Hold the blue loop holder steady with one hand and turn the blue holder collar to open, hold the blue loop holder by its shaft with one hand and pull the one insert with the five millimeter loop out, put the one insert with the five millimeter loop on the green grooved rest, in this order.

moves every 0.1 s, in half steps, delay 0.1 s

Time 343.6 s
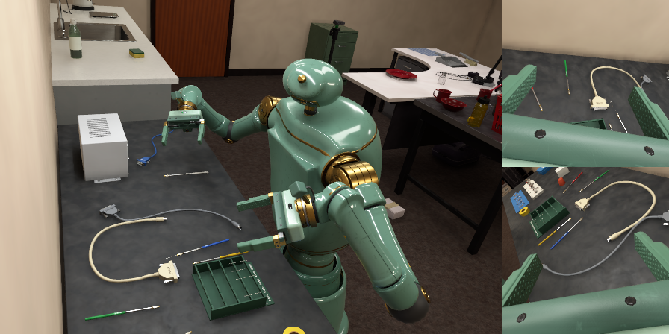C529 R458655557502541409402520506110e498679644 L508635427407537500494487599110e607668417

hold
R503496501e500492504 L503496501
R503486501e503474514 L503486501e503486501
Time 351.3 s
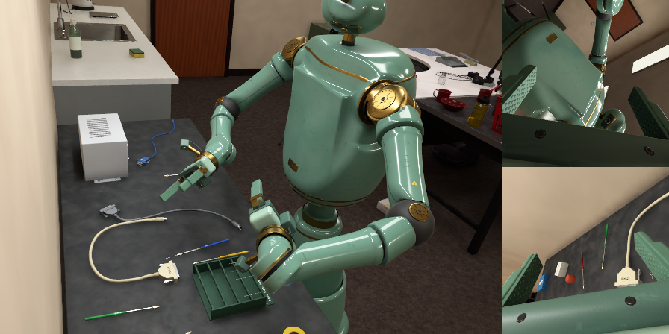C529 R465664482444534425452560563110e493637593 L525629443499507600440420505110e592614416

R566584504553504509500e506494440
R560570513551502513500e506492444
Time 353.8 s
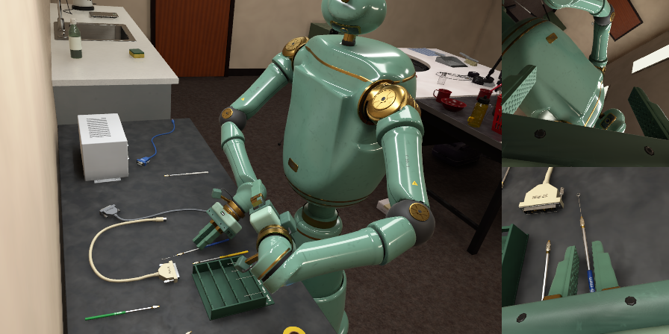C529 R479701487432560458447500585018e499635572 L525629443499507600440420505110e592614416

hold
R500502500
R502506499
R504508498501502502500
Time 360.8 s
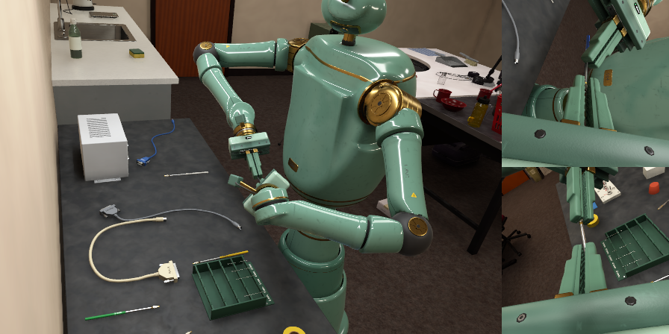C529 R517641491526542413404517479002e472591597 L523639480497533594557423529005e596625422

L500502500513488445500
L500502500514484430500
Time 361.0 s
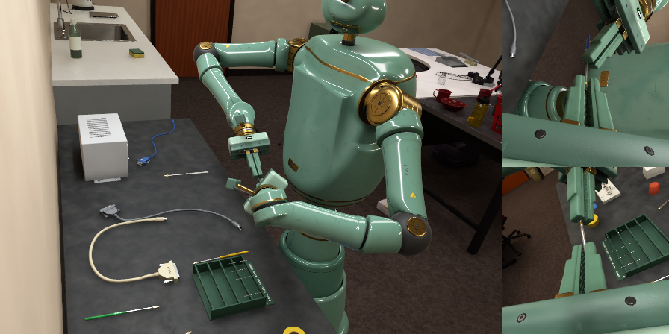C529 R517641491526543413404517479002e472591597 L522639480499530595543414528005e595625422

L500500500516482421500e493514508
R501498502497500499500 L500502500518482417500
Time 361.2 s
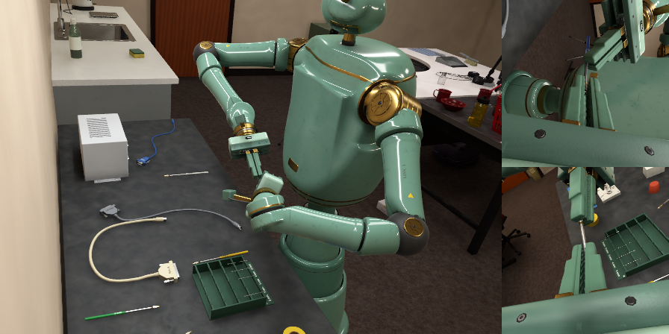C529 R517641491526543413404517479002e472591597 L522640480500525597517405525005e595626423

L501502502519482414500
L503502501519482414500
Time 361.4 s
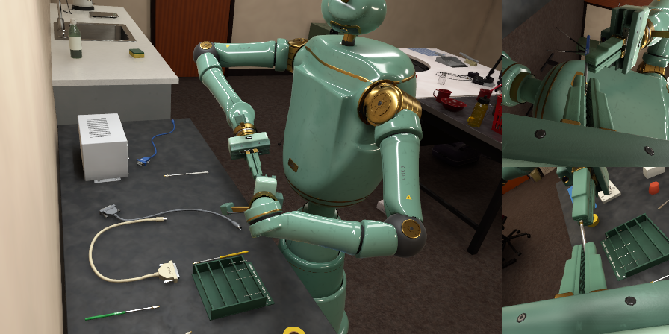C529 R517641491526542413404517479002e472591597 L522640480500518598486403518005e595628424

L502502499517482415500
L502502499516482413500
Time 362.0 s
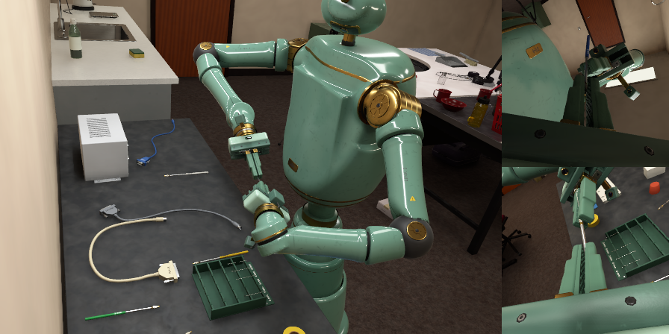C529 R517641491526542413404517479002e472591597 L523640480489503599412454492005e601628424

L503500501518482412500
L503500501518482412500
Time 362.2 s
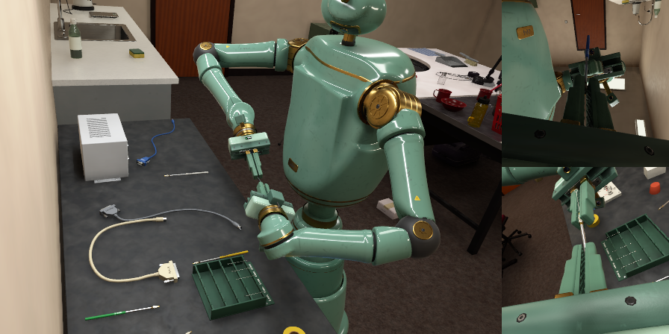C529 R517641491527542413404517479002e472591597 L523641480483500598403484483005e605626423

L503500501516482413500
L503500501517482415500
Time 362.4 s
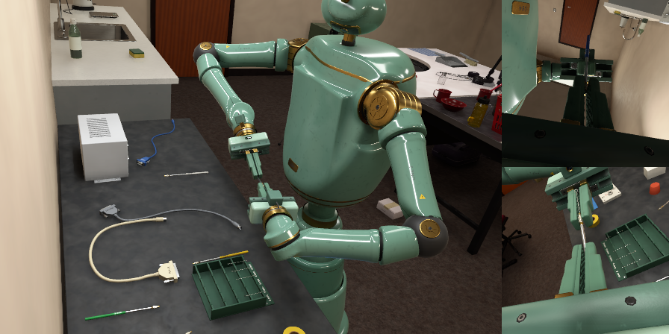C529 R517641491527542413404517479002e472591597 L523641480476500597404516476005e608623421

L503500501517482415500
L503498501517482415500
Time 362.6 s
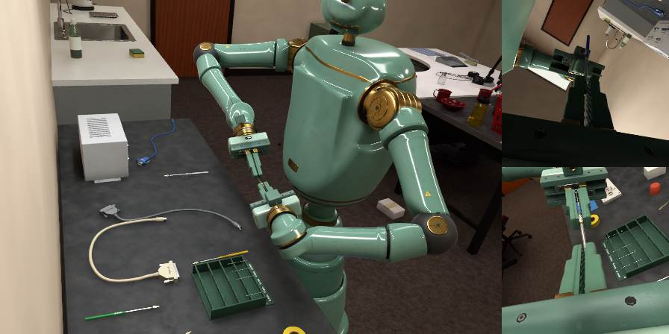C529 R517641491527542413404517479002e472592597 L523641480470502595416546472005e610619420

L503498501515484423500
L503498501513486436500
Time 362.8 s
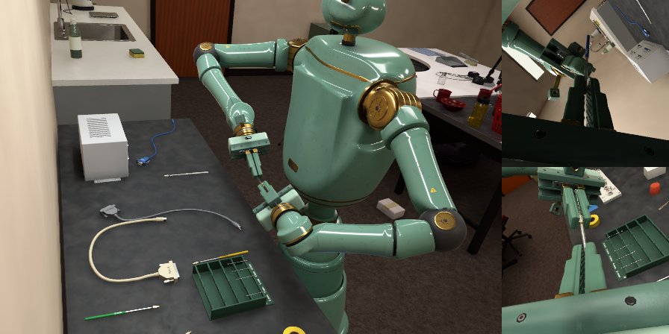C529 R517641491527542413404517479002e472592597 L524640480465506593435570471005e612615418

L503498501509490454500
L500500500507494467500
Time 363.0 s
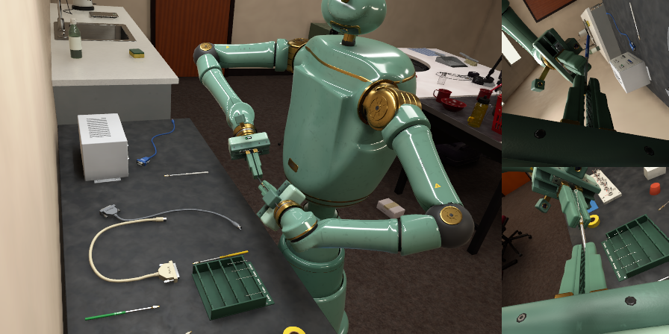C529 R517641491527542413404517479003e472592597 L524640480462510592453583472005e613612417

R500500500 L500500500504496482500
hold
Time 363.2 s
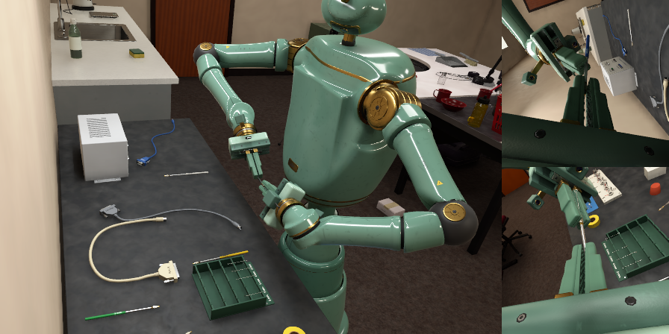C529 R517641491527542413404517479003e472592597 L524640480462512592462588473005e612611417

hold
hold
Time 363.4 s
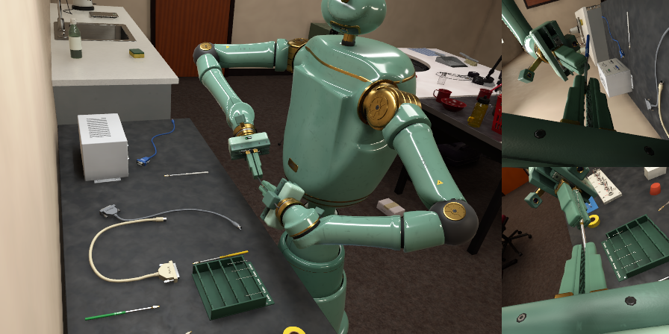C529 R517641491527542413404517479003e472592597 L524640480461512592463589473005e613611417

hold
L501500502498500501510
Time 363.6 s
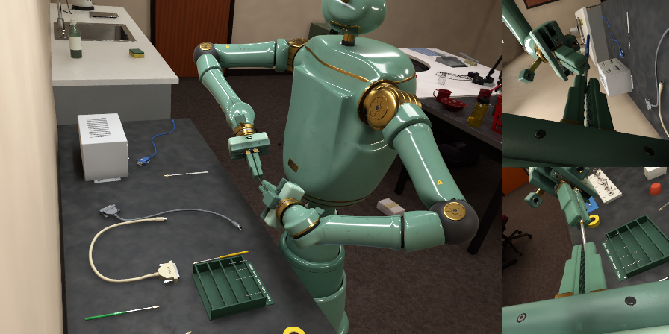C529 R517641491527542413404517478003e472592597 L524640480462512592463589473005e613611417

hold
hold
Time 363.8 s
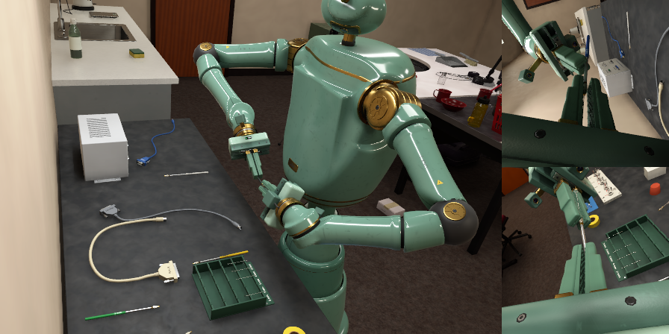C529 R517641491526542413404517479002e472592597 L524640480462512592462588473015e613611417

L500498500
L501496490504492498500
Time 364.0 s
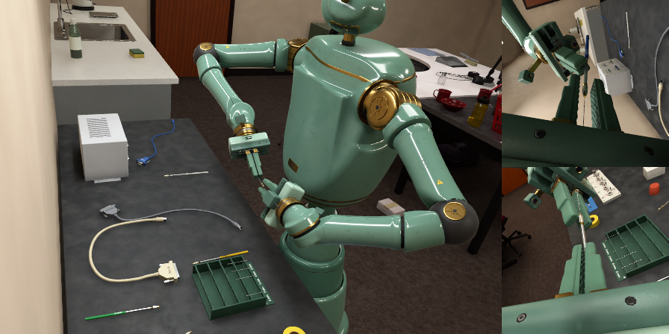C529 R517641491526542413404517479002e472592597 L524640480462512592462588472015e613611416

L504492470508476498500
L506488458512466498500
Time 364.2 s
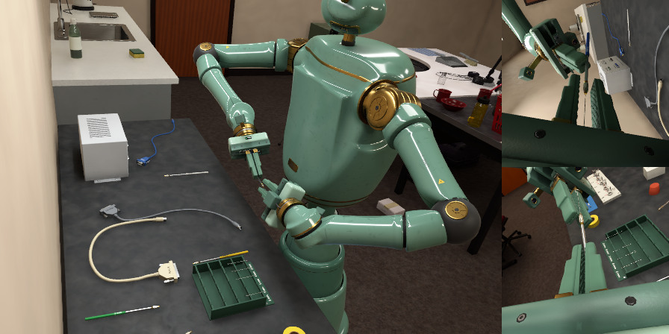C529 R517641491526542413404517479003e472592597 L524639477455510589465590472015e616608416

R503498501501500502500 L509486454515462498500e546454500
L508488457513464499500
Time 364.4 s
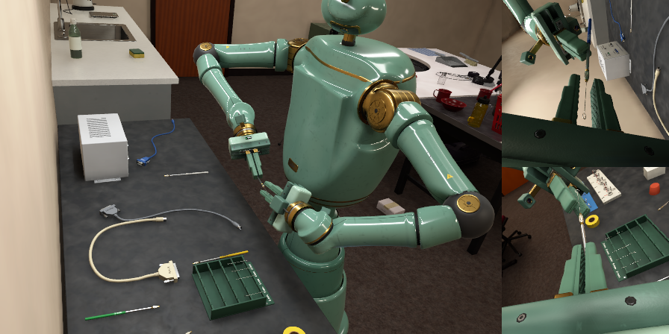C529 R517641491526542413404517479003e472591597 L525638473444506582470591472015e620603416

R500500500 L506490460511468499500
L503494473509478500500
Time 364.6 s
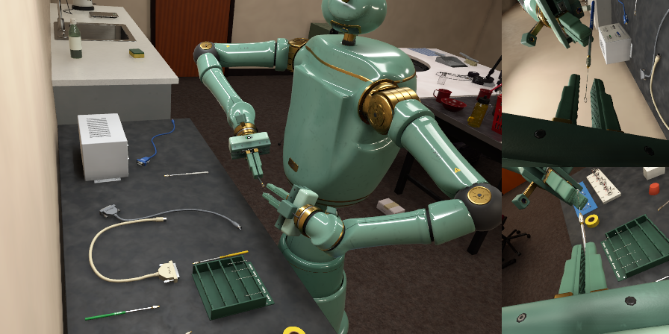C529 R517641491526542413404516479003e472591597 L526637468434504575473592472015e623598416

hold
L499498498
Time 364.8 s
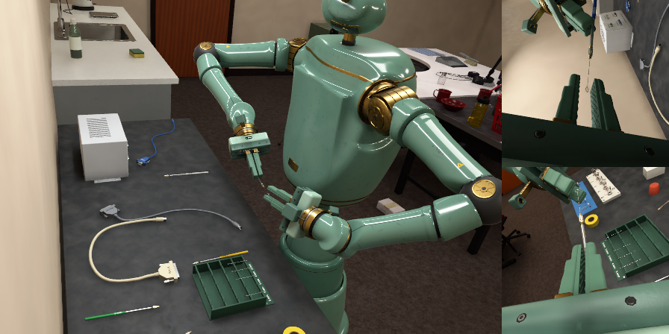C529 R517641491526542413404516479003e472591597 L526637467431502573475593473015e623596416

hold
hold
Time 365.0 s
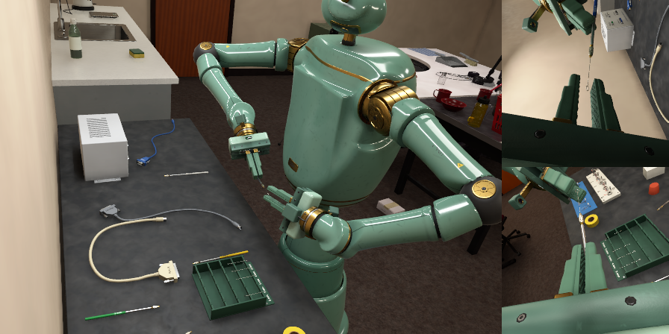C529 R517641491526542413404516479003e472591597 L526637467431502572474593473015e623597416

L500502500505494479500
L500502500510490456500
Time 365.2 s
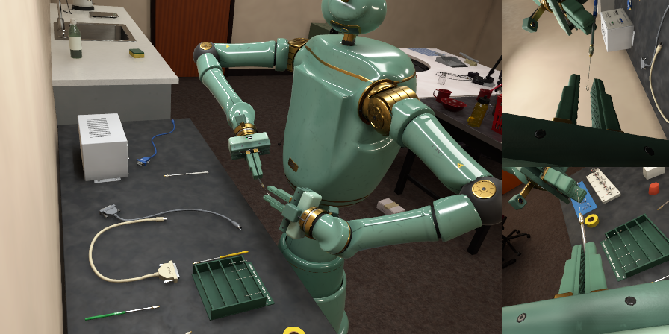C529 R517641491526542413404516479003e472591597 L526637467430504571480594474015e623594415

L501502502511488446500
L501502502512488448500
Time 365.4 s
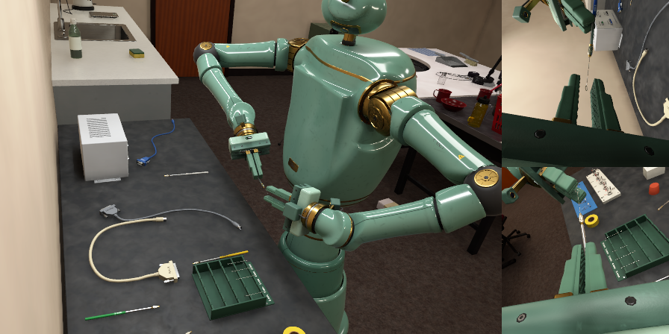C529 R517641491526542413404516479003e472591597 L526637467429515569500598478015e621586413

L501502502509490454500
L501500502508492461500
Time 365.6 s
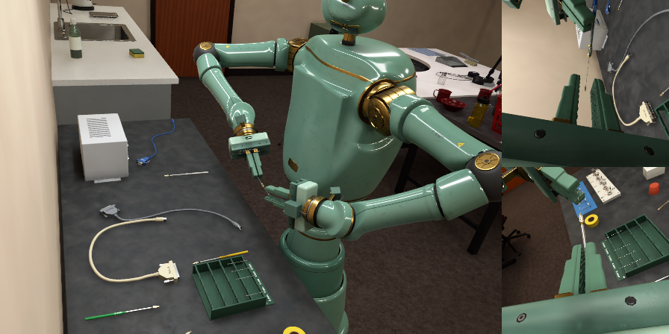C529 R517641491526542413404516479003e472591597 L526638467430525567517597482015e618579413

L500498500506494469500
L500500500504496475500
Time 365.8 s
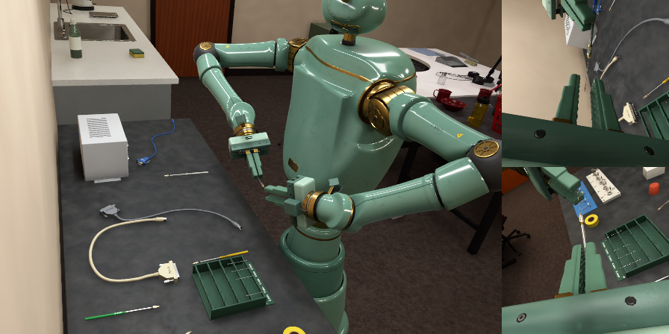C529 R517641491526542413404516479003e472591597 L526638467432532566529594485015e616574412

L500500500505496481500
L501500502504496486485
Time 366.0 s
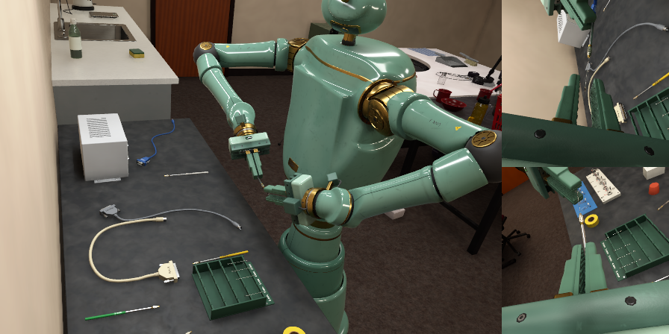C529 R517641491526542413404516479003e472591597 L526638467433536565536592487015e614571412

L501498502502498492500
hold
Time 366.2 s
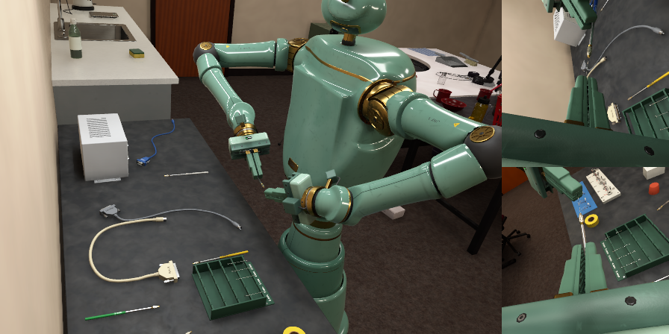C529 R517641491526542413404516479003e472591597 L526638467434537565540591488000e613569412

hold
hold
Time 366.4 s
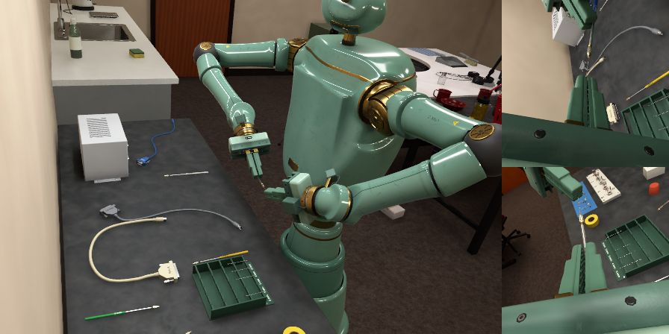C529 R517641491526542413404516479003e472591597 L526638467434537565540591488000e613569412

L501498497
L502498495
L502498492
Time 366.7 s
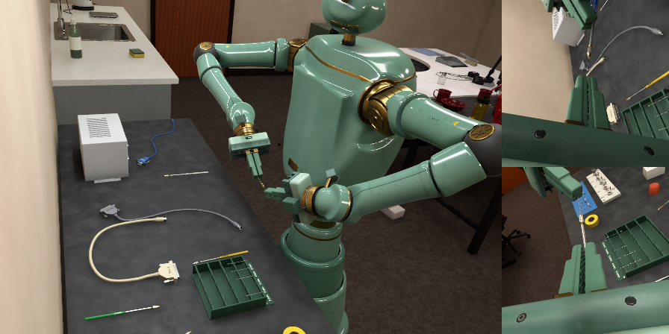C529 R517641491526542413404516479003e472591597 L526637466434537565540591488000e613569412

L505496488
L504494482
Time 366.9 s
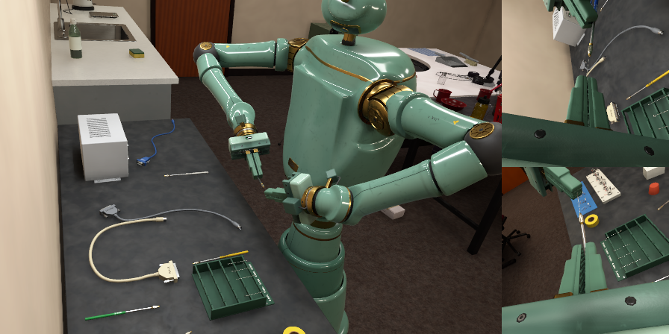C529 R517641491526542413404516479003e472591597 L526637465434537565540591488000e613567413

L505494479
L505496479
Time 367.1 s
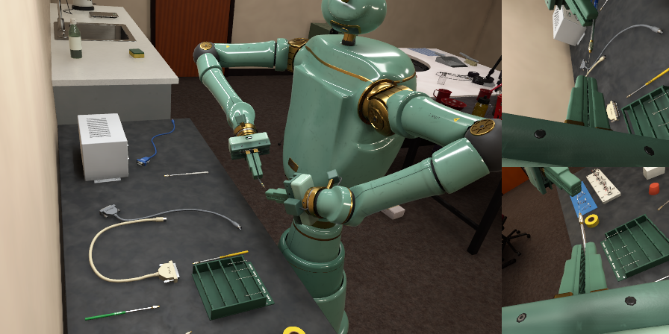C529 R517641491526542413404516479003e472591597 L526637463434537565540591488000e613566413

L505496481
hold
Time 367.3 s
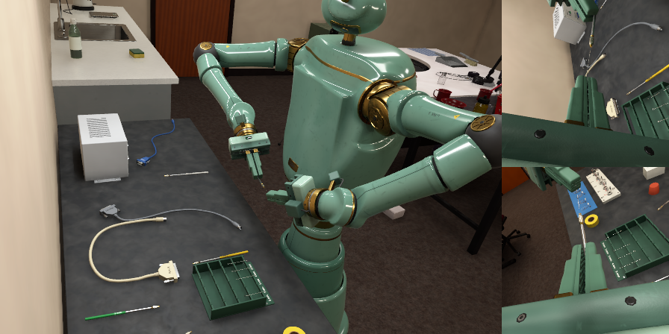C529 R517641491526542413404516479003e472591597 L527636461434537565540591488000e613564413

L501498497
hold
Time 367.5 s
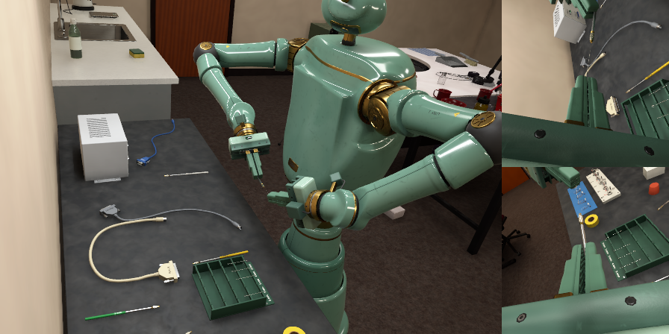C529 R517641491526542413404516479003e472591597 L527636460434537565540591488000e613564413

hold
R487514498503512501500 L500506500507490496500
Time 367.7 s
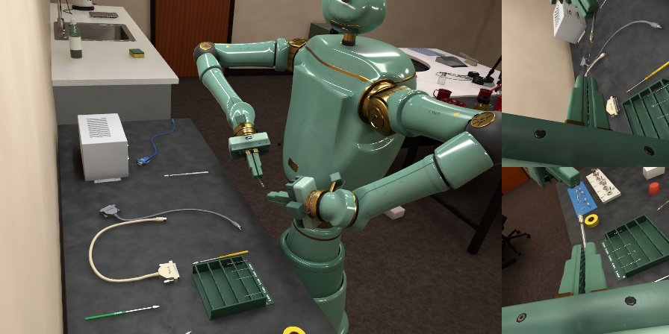C529 R517641491526542413404516479003e472591597 L527636460434537565540591488000e613564413

R474530494505524502500 L499514498515482494500
R463542491507534501500 L498518496519474494500
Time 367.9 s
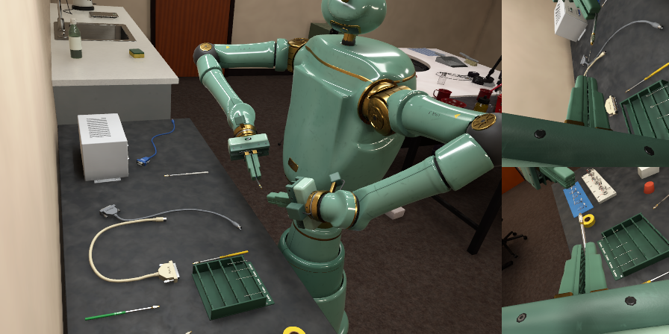C529 R515645490519544412402516487003e472594597 L527637460431536563542590496000e614566413

R460544490508538502500 L497520495521472493500
R458546491508538502500 L498522496523470492500
